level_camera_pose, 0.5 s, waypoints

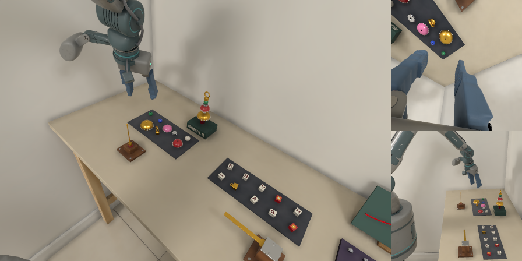R -167 356 567, -7 95 30, -99 -9 5, 59. Camera 503, 7 66 74, 99 -10 0
R458589392493595530401491505059

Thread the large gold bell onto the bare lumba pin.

R460609391
